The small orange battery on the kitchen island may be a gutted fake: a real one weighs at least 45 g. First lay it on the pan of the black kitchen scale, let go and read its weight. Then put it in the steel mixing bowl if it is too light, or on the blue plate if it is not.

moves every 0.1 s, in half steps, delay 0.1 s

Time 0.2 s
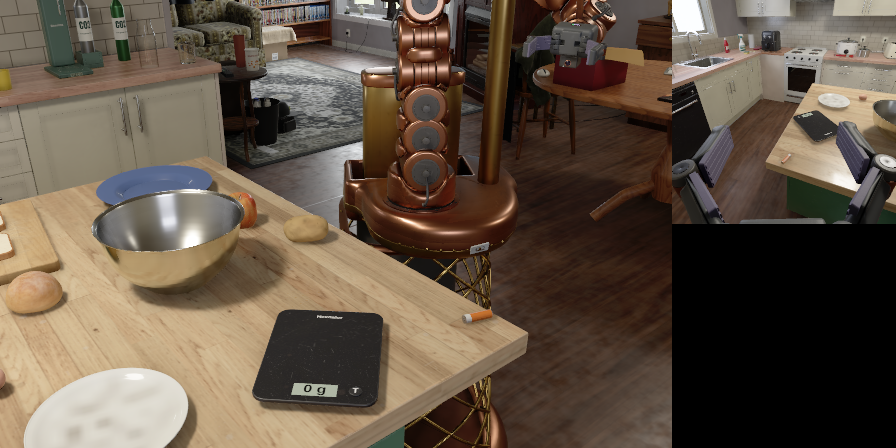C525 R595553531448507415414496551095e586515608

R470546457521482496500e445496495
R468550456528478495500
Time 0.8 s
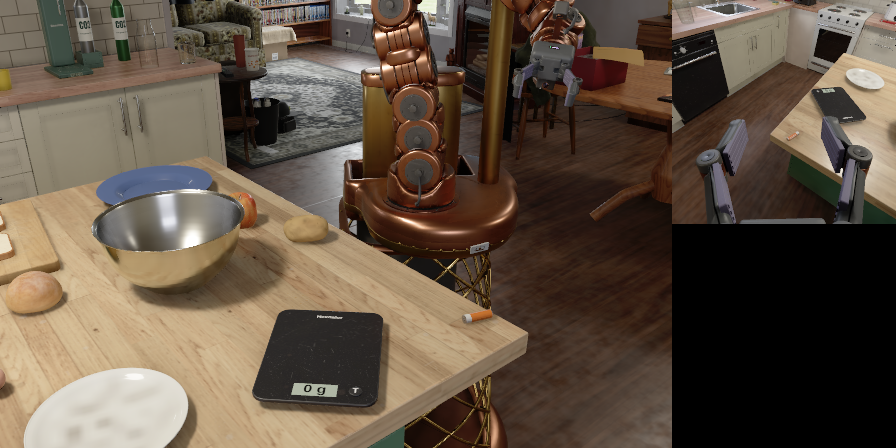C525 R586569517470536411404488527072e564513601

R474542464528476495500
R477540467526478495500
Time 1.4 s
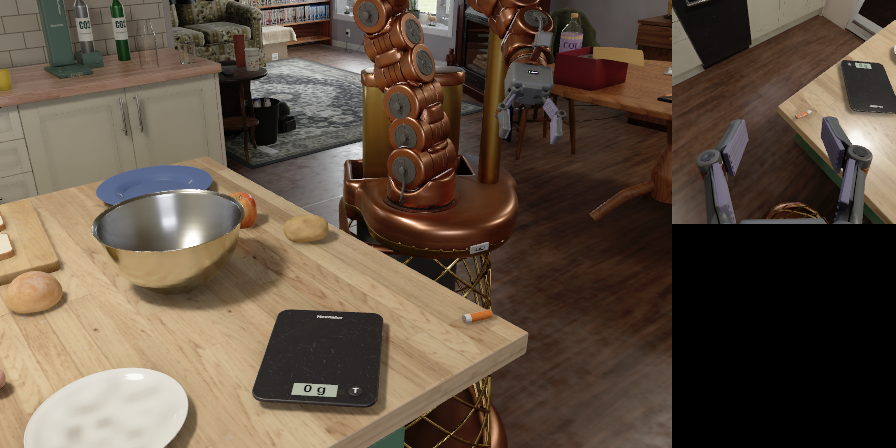C525 R579582507491559420401488502072e547513592

R478536468524480493500
R478538468526480495500
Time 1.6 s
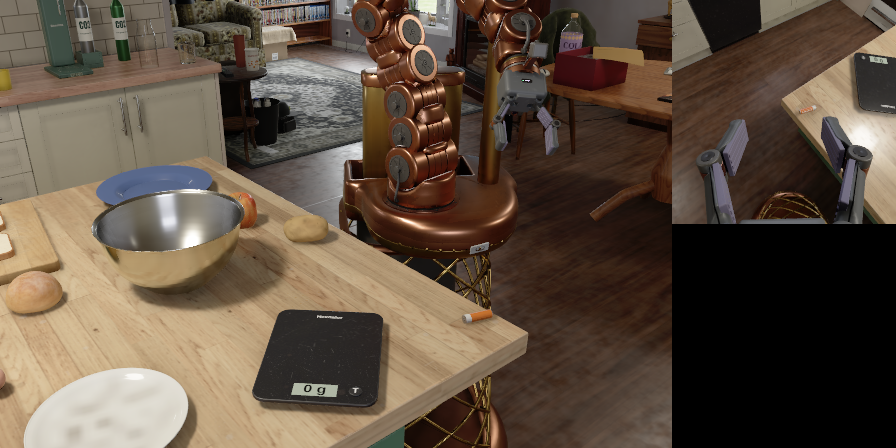C525 R577585504496565424401489496072e543514589

R477540464526478495500
R472546463528476495500e423538435
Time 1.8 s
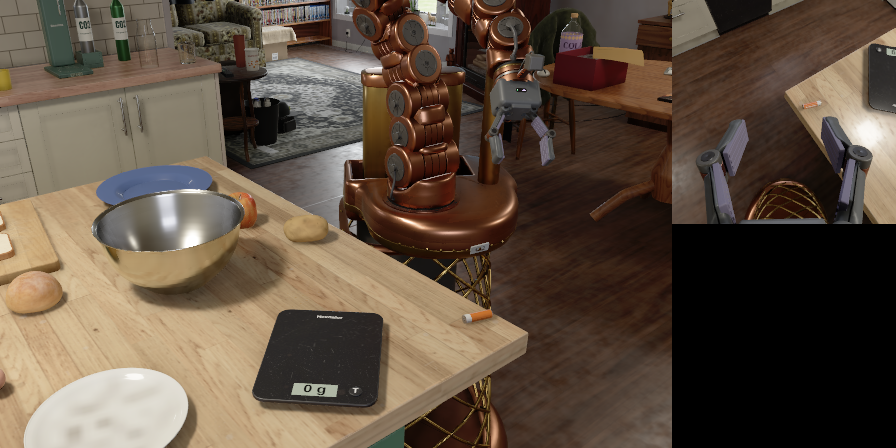C525 R575590500504573432401492486072e533518580

R468554458528476495500e425548428
R466562453526478495500e429560421
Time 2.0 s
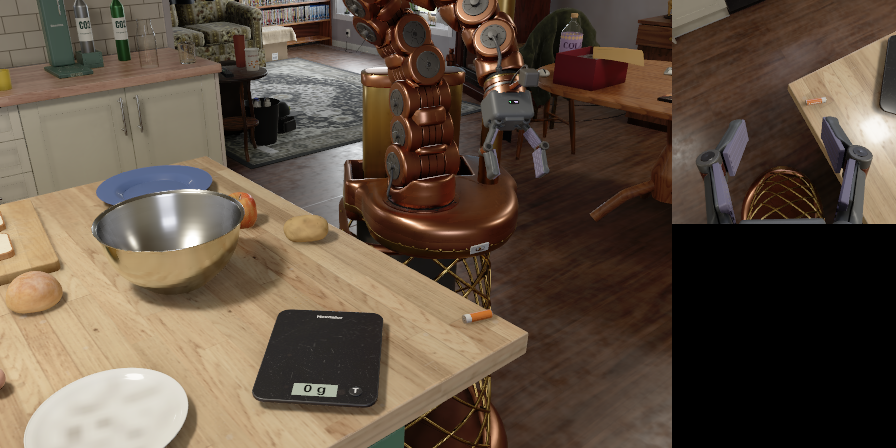C525 R572596496511580441403496477072e525523572

R461570446518484496500
R460580441
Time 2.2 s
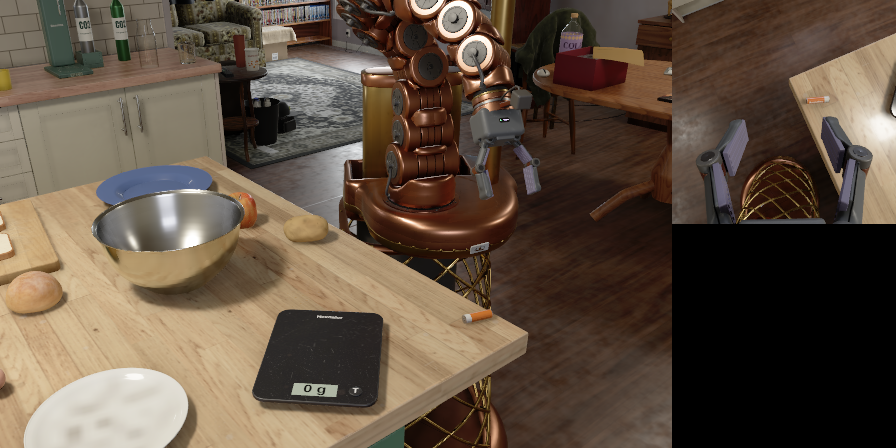C525 R567604490516584448405500470072e518530563

R459578440
R460578447
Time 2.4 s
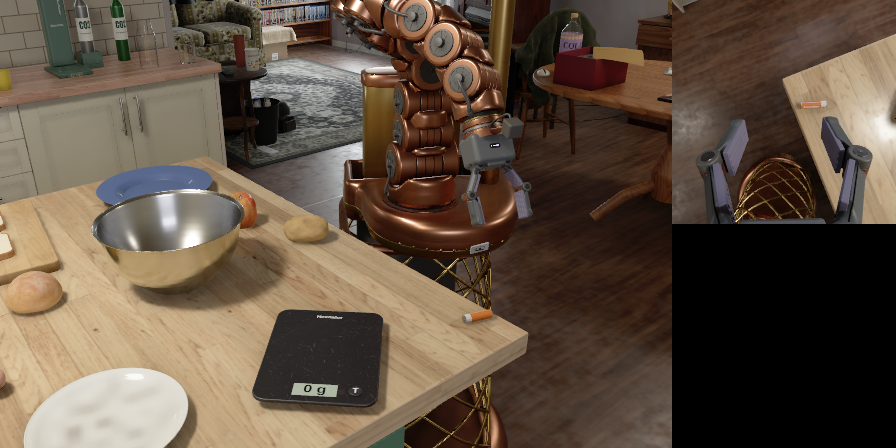C525 R563612484517585449405500469072e517534557

R467570454
R474564461
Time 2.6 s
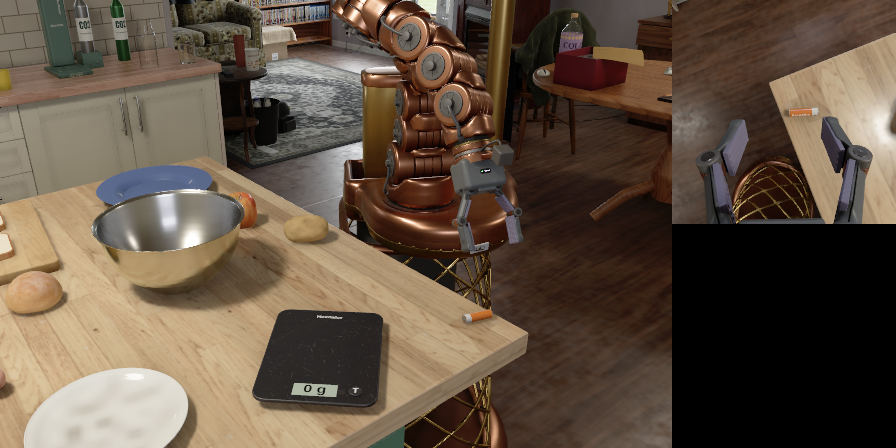C525 R560620479517584449405501469072e517536552

R479558470
R486548480e509514469
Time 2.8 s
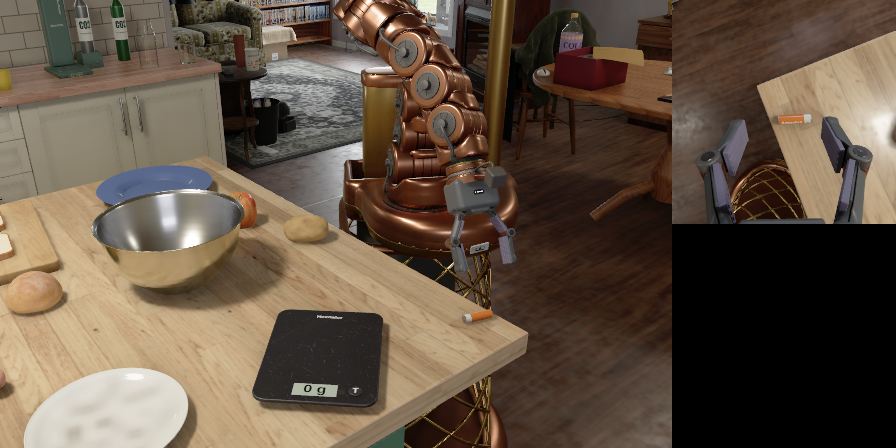C525 R557626475517584449405500470072e518538547

R492534491
hold
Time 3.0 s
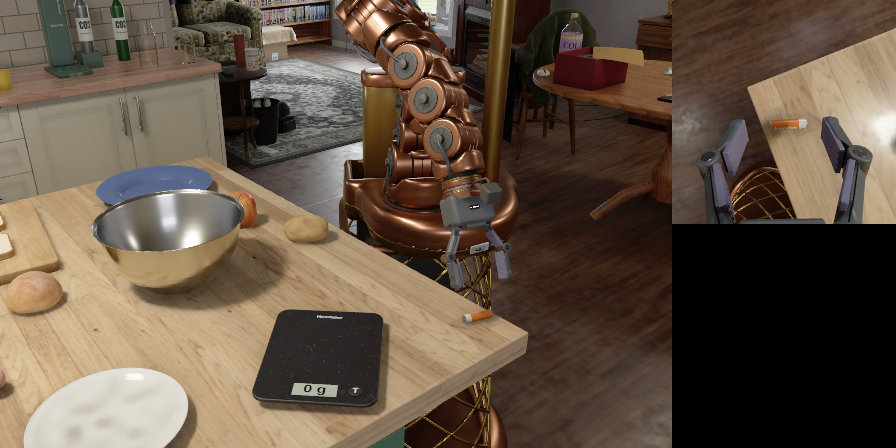C525 R556629474516584449405500470072e518539546

hold
hold
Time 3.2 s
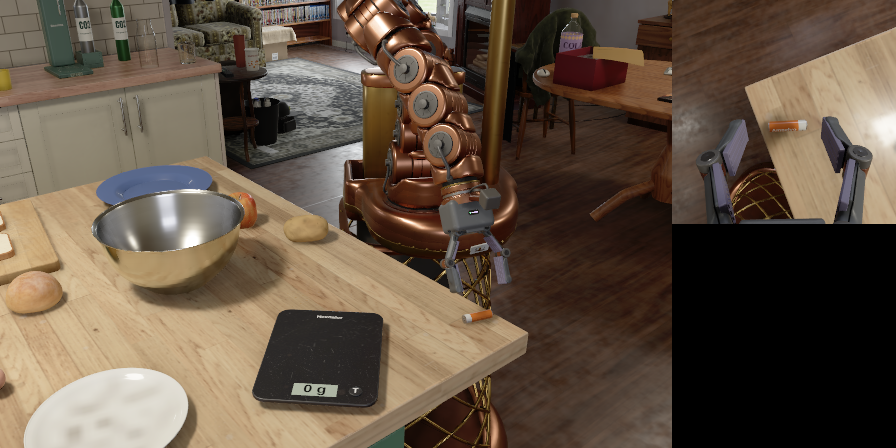C525 R556630474516584449405500470072e519540545

hold
R499520496500498500500
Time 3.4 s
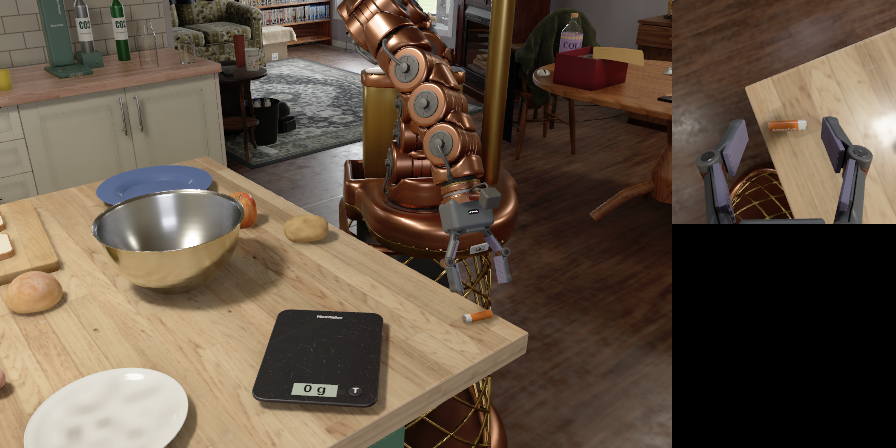C525 R556630474516584449405500470072e519539545

R497538489
R497544489500498500500
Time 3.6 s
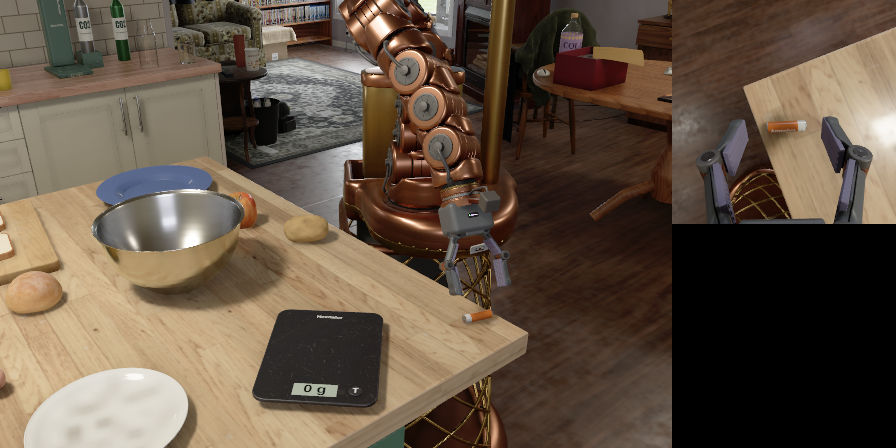C525 R556634473517584449405500469072e520540542

R497538494500498500500
R499532499e522504479
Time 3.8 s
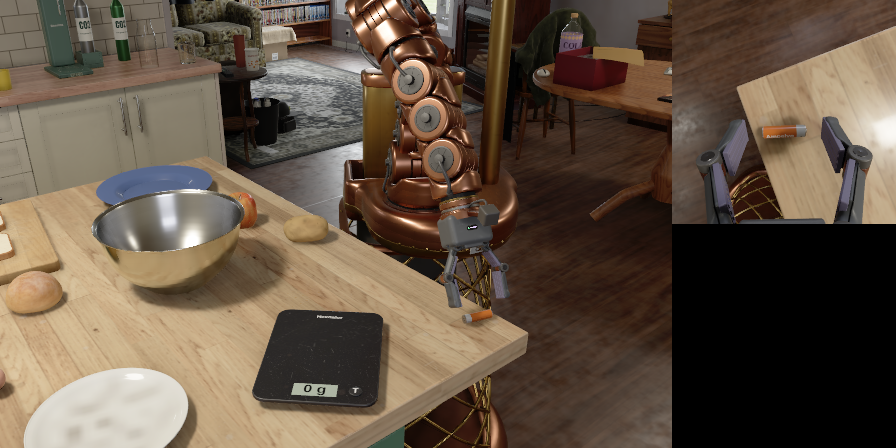C525 R556638472517584449405500468072e523541539

R500524500e514506483
R501514501e509504492
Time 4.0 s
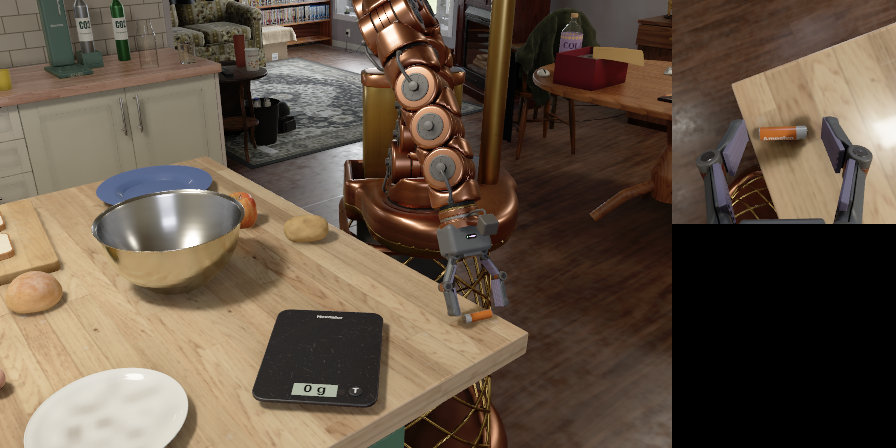C525 R555641472517584449405500468072e525541537

Re503502497
hold
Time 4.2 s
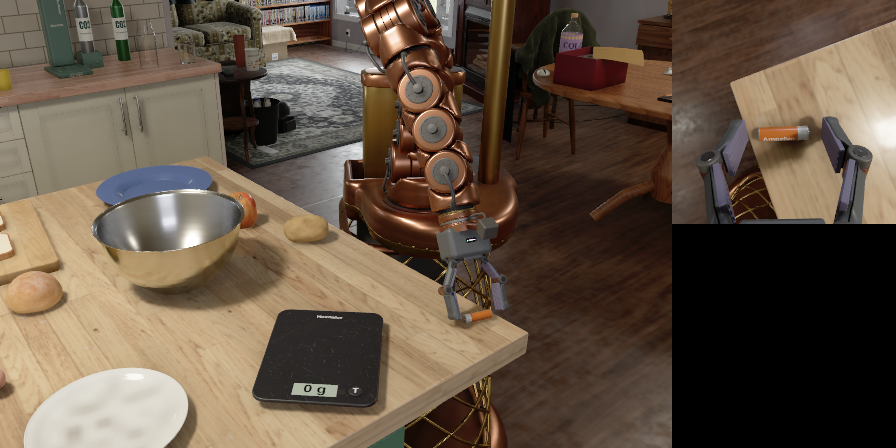C525 R556642472517584449405500468072e525542537

hold
R500500500500498500500
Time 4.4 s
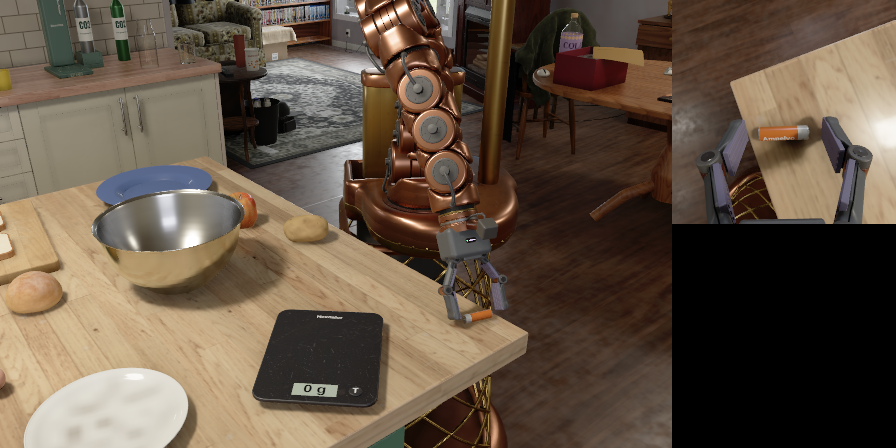C525 R556642472517584449405500468072e525542537

hold
hold
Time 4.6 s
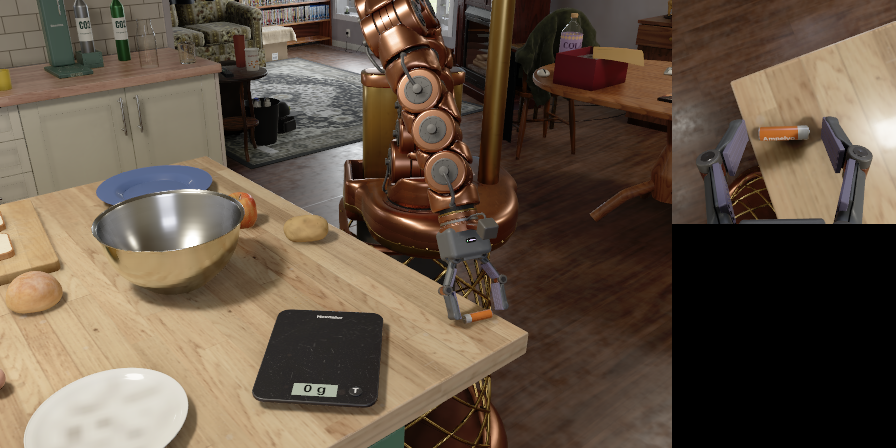C525 R556642472518584449406500467072e525542537

hold
R500500500500500500471
hold
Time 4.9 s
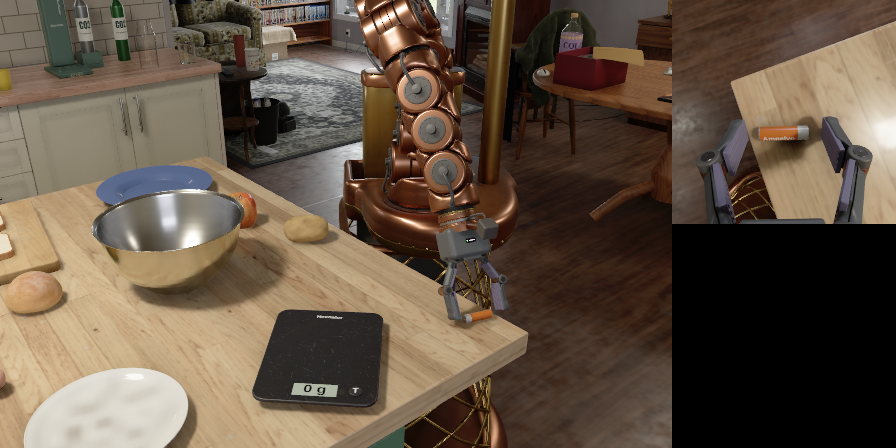C525 R556642472518584449406500467072e525542537

hold
hold
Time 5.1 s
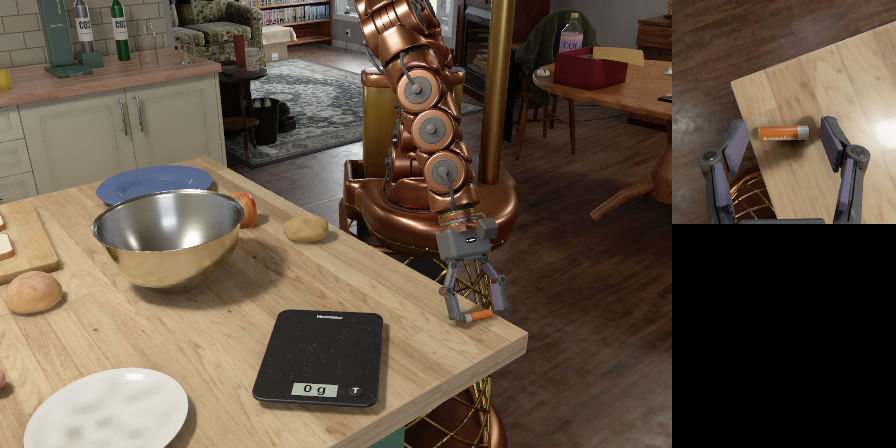C525 R556642472518584449406500467064e525542537

hold
hold
